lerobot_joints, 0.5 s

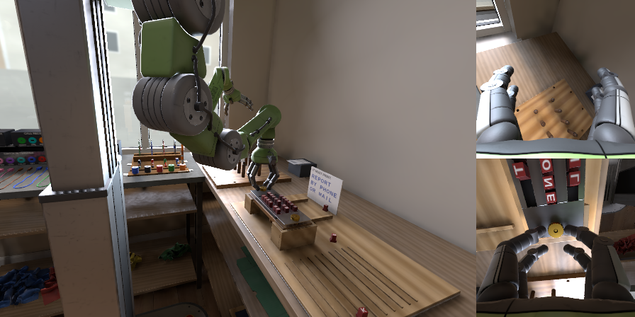R joints -39 -6 47 65 129 135 -5, 410 70 103, 0 0 -100, -99 11 0, 28, tips 18 -22 147, 18 22 146, -18 21 146, -18 -21 146. L joints 42 4 33 104 145 109 -106, 499 572 352, 59 52 -62, 78 -57 26, 126, tips 18 74 147, 18 -74 147, -18 -74 147, -18 74 147. Torso joints 765. Base. Camera 26 -619 425, 36 89 -27, 93 -36 5
{"right_j1.pos": -39.0, "right_j2.pos": -6.2, "right_j3.pos": 47.5, "right_j4.pos": 65.4, "right_j5.pos": 129.3, "right_j6.pos": 135.5, "right_j7.pos": -5.3, "right_grip.pos": 22, "right_thumb_x.pos": 18.0, "right_thumb_y.pos": -22.0, "right_thumb_z.pos": 146.5, "right_index_x.pos": 18.4, "right_index_y.pos": 21.6, "right_index_z.pos": 146.3, "right_middle_x.pos": -18.4, "right_middle_y.pos": 21.2, "right_middle_z.pos": 146.2, "right_ring_x.pos": -18.4, "right_ring_y.pos": -21.2, "right_ring_z.pos": 146.2, "left_j1.pos": 42.0, "left_j2.pos": 4.4, "left_j3.pos": 32.9, "left_j4.pos": 104.2, "left_j5.pos": 145.4, "left_j6.pos": 108.8, "left_j7.pos": -106.1, "left_grip.pos": 100, "left_thumb_x.pos": 18.4, "left_thumb_y.pos": 74.0, "left_thumb_z.pos": 146.6, "left_index_x.pos": 18.4, "left_index_y.pos": -74.1, "left_index_z.pos": 146.5, "left_middle_x.pos": -18.4, "left_middle_y.pos": -74.1, "left_middle_z.pos": 146.5, "left_ring_x.pos": -18.4, "left_ring_y.pos": 74.1, "left_ring_z.pos": 146.5, "t1.pos": 765.3, "forward.pos": 0.0, "left.pos": 0.0, "turn_left.pos": 0.0}

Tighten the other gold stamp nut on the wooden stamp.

{"right_j1.pos": -39.7, "right_j2.pos": -14.8, "right_j3.pos": 58.5, "right_j4.pos": 61.0, "right_j5.pos": 131.8, "right_j6.pos": 131.7, "right_j7.pos": -65.9, "right_grip.pos": 22, "right_thumb_x.pos": 18.0, "right_thumb_y.pos": -22.0, "right_thumb_z.pos": 146.5, "right_index_x.pos": 18.4, "right_index_y.pos": 21.7, "right_index_z.pos": 146.2, "right_middle_x.pos": -18.4, "right_middle_y.pos": 21.2, "right_middle_z.pos": 146.0, "right_ring_x.pos": -18.4, "right_ring_y.pos": -21.3, "right_ring_z.pos": 146.0, "left_j1.pos": 42.0, "left_j2.pos": 4.4, "left_j3.pos": 32.9, "left_j4.pos": 104.2, "left_j5.pos": 145.4, "left_j6.pos": 108.8, "left_j7.pos": -106.1, "left_grip.pos": 100, "left_thumb_x.pos": 18.4, "left_thumb_y.pos": 74.0, "left_thumb_z.pos": 146.6, "left_index_x.pos": 18.4, "left_index_y.pos": -74.1, "left_index_z.pos": 146.5, "left_middle_x.pos": -18.4, "left_middle_y.pos": -74.1, "left_middle_z.pos": 146.5, "left_ring_x.pos": -18.4, "left_ring_y.pos": 74.1, "left_ring_z.pos": 146.5, "t1.pos": 765.4, "forward.pos": 0.0, "left.pos": 0.0, "turn_left.pos": 0.0}
